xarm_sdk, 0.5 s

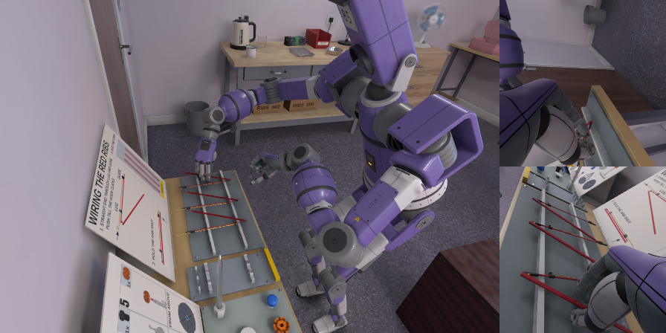R 541 -224 22, 2 7 -100, 49 87 7, 17, tips 15 31 124, 24 63 126, 7 62 125, -10 41 66. L 403 -120 67, 72 1 -69, -1 100 0, 5, tips 15 -33 124, 15 -61 126, 6 -44 74, -10 -40 66. Base. Camera 671 625 710, -26 -76 -60, -96 28 7
right.set_servo_cartesian([541.1, -223.9, 21.8, 176.2, -1.1, 150.9])
right.set_gripper_position(147)
right.move_thumb(14.7, 31.1, 124.3)
right.move_index(24.0, 62.9, 125.8)
right.move_middle(6.7, 62.5, 125.3)
right.move_ring(-9.9, 40.6, 65.8)
left.set_servo_cartesian([402.9, -119.8, 67.4, 179.7, 46.1, -179.9])
left.set_gripper_position(42)
left.move_thumb(14.9, -32.7, 124.4)
left.move_index(15.4, -61.1, 125.7)
left.move_middle(6.4, -43.8, 74.2)
left.move_ring(-9.8, -40.3, 65.9)
base.move(0.0, 0.0, 0.0)

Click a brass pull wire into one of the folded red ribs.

right.set_servo_cartesian([540.9, -223.2, 47.7, 176.2, -1.1, 150.9])
right.set_gripper_position(148)
right.move_thumb(14.7, 30.7, 124.3)
right.move_index(23.9, 63.0, 125.8)
right.move_middle(6.7, 62.6, 125.3)
right.move_ring(-9.9, 40.6, 65.9)
left.set_gripper_position(44)
left.move_index(15.4, -60.4, 125.7)
left.move_middle(6.4, -43.7, 73.5)
left.move_ring(-9.8, -40.4, 65.2)
